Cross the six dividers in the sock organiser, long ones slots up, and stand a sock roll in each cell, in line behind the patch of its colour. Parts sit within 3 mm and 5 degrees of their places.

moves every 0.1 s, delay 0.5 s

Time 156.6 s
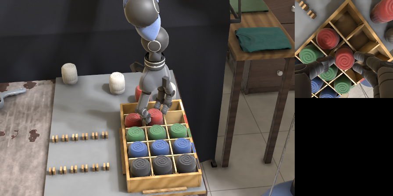C538 R505715512499600500564500577045t500466676i515534678m485533677e497577607

Rt500496500
Rm500502500
R502497500i500501500
R502490501
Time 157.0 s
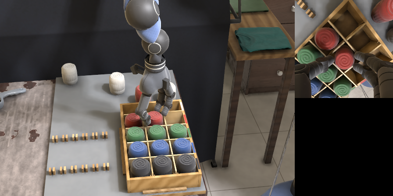C538 R505716512499600500564501577049t500464676i515536678m485535678e497577607

R500482504
R497482516
R494488531
R492494541
R491499544
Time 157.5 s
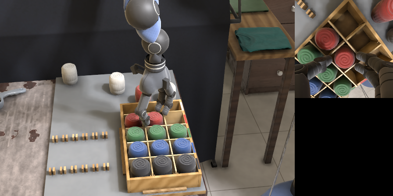C538 R505715512499600500564501577056t500460676i515538678m485538678e497576607

R491501544
R491502543
R492502541
R492501537
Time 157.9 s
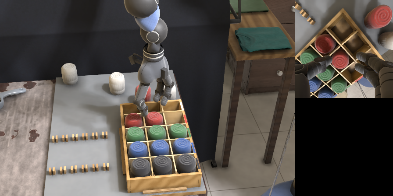C538 R503710522498600500564501577056t500460676i515539678m485538678e501567617

R495500529
R497499519
R499499509
hold
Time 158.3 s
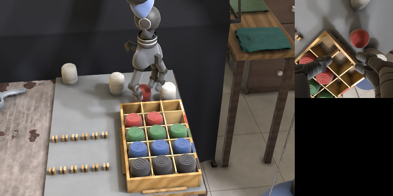C538 R498711541499600500563501577056t500460676i515539678m485538678e506555627

hold
hold
R502507501
R501516501
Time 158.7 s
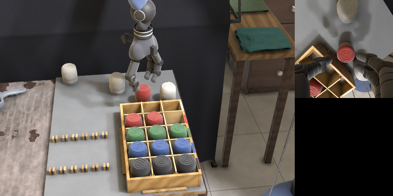C538 R496711552499600500563501577056t500460676i515539678m485538678e509550631

R501516500
R501511500t500504500i500496500m500497500
R502505500i500495500m500496500
R502501500t500505500i500495500
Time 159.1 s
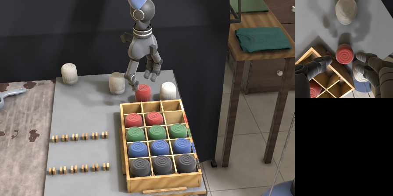C538 R496713553499600500563501577056t500460676i515539678m485538678e509551631

Rt500504500i500499500m500496500
Rt500499500i500501500m500496500
Rt500500501i500499500m500501500
Rt500503499i500497499m500499500
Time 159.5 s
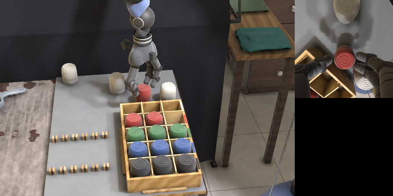C538 R496719553499600500563501577051t500462676i515536678m485536678e507554629

R501498500t500505499i500496499
R501494500m500497500
R501488500
R502477500
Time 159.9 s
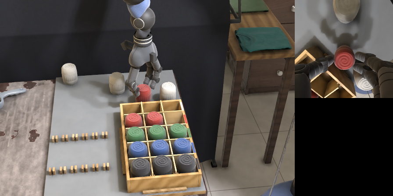C538 R496719553499600500563501577050t500463677i515536678m485534678e507554629

R504467498
R509459490
R515458480
R522468468
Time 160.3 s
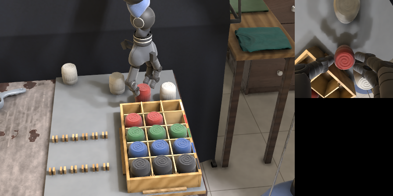C538 R496717553498600500563501577047t500465676i515535678m485534678e508553630

R528481460
R530492455
R531498455
R531500457
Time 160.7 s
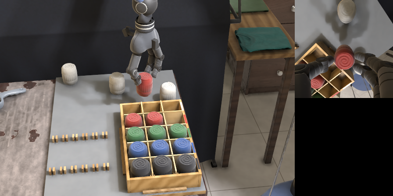C538 R499701548498600500563501577047t500465676i515534678m485534678e510546633

R529500460t500504499i500497500e484532469
R523499469
R516499479
R510500490
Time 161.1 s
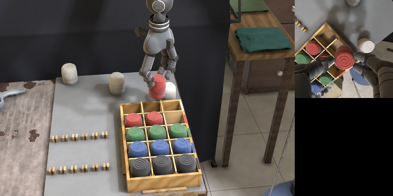C538 R511696529498600500564501577047t500465676i515534678m485534678e504558624

Rm500497499
hold
hold
R502505499
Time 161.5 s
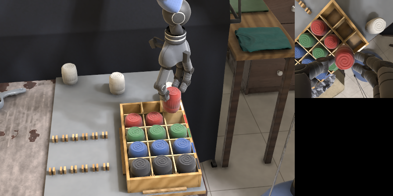C538 R521696515499600500564501577046t500466676i515534678m485534678e499569613

R503513498
R502520499
R501526500
R502528500
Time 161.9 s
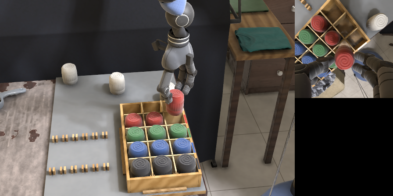C538 R521697515499600500564501577045t500466676i515534678m485533678e498570611

R502527500
R502519500
R502511500t500502500m500499500
R501504500t500501500i500499500
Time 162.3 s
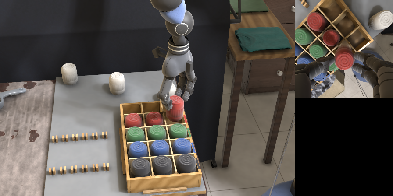C538 R522706514499600500564500577045t500466676i515534678m485533678e498575609

R501501500t500499500i500501500m500501500
Rt500498500i500503500m500502500
Rt500496500i500504500m500504500
Rt500496500i500504500m500504500
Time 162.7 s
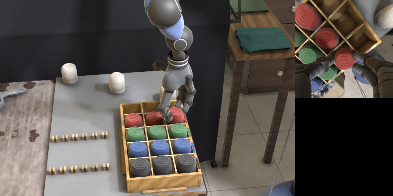C538 R522715514499600500563500577045t500466676i515534678m485533678e498580607

Ri500503500m500504500
R502497501t500498500
R501488501
R497478503
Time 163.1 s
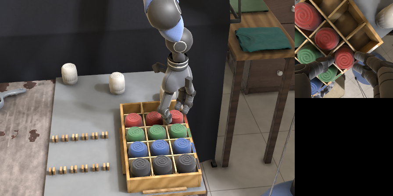C538 R522716514499600500564501577050t500463676i515536678m485535678e498580607

R485477512
R472482522
R462490529
R459497531
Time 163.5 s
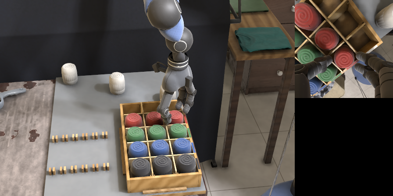C538 R522714514499600500563501577056t500460676i515539678m485538678e498579608

R459501532
R459501532
R459500532
R459500531
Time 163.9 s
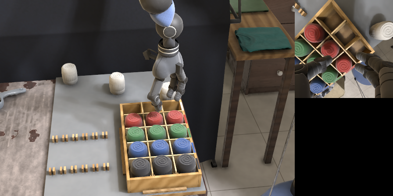C538 R510707523499600500563501577056t500460676i515539678m485539678e501568617

R459501532
R459501532
R459500532
R459500532
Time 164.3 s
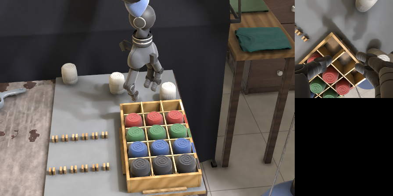C538 R491708537499600500563500577056t500460676i515539678m485539678e505558625

R459500532
R459500532
R459501531
R459501531
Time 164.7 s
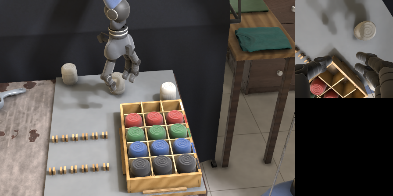C538 R473709552499600500563500577056t500460676i515539678m485539678e507552628

R459501532
R460500532
R461500530
R464500528
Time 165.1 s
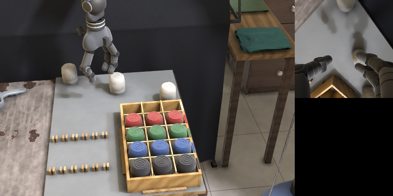C538 R454710566499600500563501577056t500460676i515539678m485539678e508551629

R472499522
R482499514
R492498507
hold
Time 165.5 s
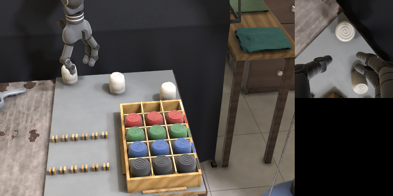C538 R435711580499600500563501577056t500460676i515539678m485539678e507553628

hold
hold
R501507501
R501516501501500501500
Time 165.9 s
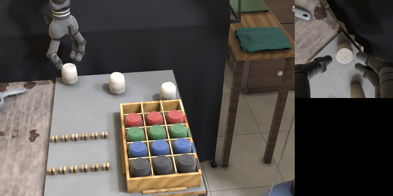C538 R426712587499600500563501577056t500460676i515539678m485539678e506556626

R501516500
R502511500t500504500i500496500m500496500
R502504501i500495500
R502500500t500504500i500495500m500495500
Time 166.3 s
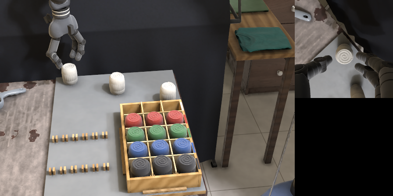C538 R426713587499600500563501577056t500460676i515539678m485539678e505557626

R501498500t500499500i500495500m500496500
R501498500i500499500m500500501
Rt500503500i500498500m500499500
Rt500506499
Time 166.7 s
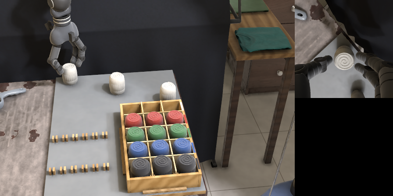C538 R426719588498600501563500577051t500463676i515536678m485536678e504560624

R501497500i500497499m500498499
R501493500i500496499m500496499
R502487500
R503476499
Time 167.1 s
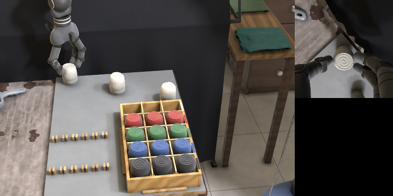C538 R426719588498600501563500577050t500462676i515534678m485535678e504561624

R506467496
R516463488
R526464478
R533472470
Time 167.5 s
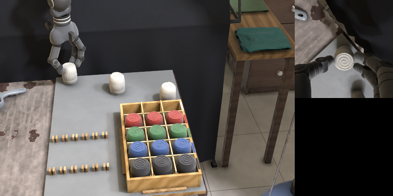C538 R426716587498600501563501577047t500464676i515533678m485534678e505559625

R538483465
R540491463
R540495462
R540498462
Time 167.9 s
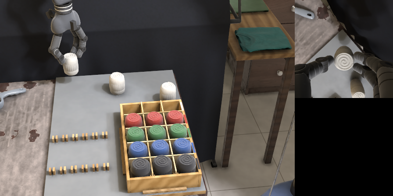C538 R432702582497600501563501577047t500464676i515533678m485534678e508548630

R541500463
R541501463
R541500462
R540500463500500499500
